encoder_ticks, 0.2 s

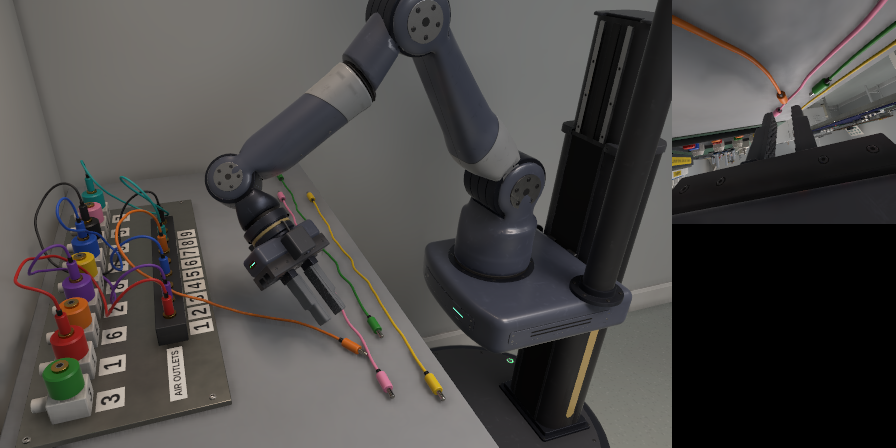R joints -6 43 80 43 87 48, 455 194 48, -42 64 -64, -84 -55 0, 21. Torso joints 354. Base. Camera 625 751 498, -27 -84 -48, -95 31 0
1981,2533,2958,2540,3043,2599,21,354,0,0,2048

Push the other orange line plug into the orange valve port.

1968,2532,2980,2548,3013,2594,21,354,0,0,2048
